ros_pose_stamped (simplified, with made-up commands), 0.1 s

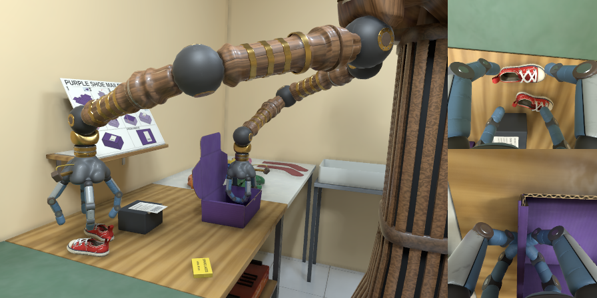R 531 -130 27, 0 -2 -100, 66 75 -1, 11, tips 0 -18 171, 14 2 169, 3 12 168, -13 -7 168. L 795 474 112, 0 0 -100, 64 77 0, 117, tips 0 69 179, 69 0 179, 0 -68 179, -68 0 179. Base. Camera 80 1184 471, 37 -91 -16, -92 -38 3
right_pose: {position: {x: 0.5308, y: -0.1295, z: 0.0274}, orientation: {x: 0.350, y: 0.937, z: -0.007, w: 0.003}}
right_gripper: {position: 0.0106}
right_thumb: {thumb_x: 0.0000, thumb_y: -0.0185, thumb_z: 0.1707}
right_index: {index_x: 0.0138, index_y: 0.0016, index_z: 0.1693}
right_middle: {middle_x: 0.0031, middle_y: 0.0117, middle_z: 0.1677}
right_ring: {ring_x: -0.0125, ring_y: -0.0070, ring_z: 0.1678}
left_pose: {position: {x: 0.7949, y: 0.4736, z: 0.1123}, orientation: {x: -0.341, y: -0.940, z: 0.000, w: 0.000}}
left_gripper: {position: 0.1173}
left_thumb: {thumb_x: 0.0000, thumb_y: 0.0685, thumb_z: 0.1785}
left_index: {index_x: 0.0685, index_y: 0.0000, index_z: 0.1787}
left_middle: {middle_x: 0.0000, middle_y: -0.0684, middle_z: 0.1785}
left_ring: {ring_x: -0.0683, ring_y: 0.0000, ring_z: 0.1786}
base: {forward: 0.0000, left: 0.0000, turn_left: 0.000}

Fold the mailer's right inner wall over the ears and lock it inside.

right_pose: {position: {x: 0.5325, y: -0.1293, z: 0.0262}, orientation: {x: 0.351, y: 0.936, z: -0.007, w: 0.003}}
right_gripper: {position: 0.0000}
right_thumb: {thumb_x: 0.0000, thumb_y: -0.0111, thumb_z: 0.1663}
right_index: {index_x: -0.0013, index_y: -0.0003, index_z: 0.1584}
right_middle: {middle_x: 0.0001, middle_y: -0.0003, middle_z: 0.1597}
right_ring: {ring_x: 0.0004, ring_y: -0.0054, ring_z: 0.1589}
left_pose: {position: {x: 0.7968, y: 0.4732, z: 0.1104}, orientation: {x: -0.341, y: -0.940, z: 0.000, w: 0.001}}
left_gripper: {position: 0.1177}
left_thumb: {thumb_x: 0.0000, thumb_y: 0.0687, thumb_z: 0.1783}
left_index: {index_x: 0.0686, index_y: 0.0000, index_z: 0.1787}
left_middle: {middle_x: 0.0000, middle_y: -0.0685, middle_z: 0.1785}
left_ring: {ring_x: -0.0687, ring_y: 0.0000, ring_z: 0.1786}
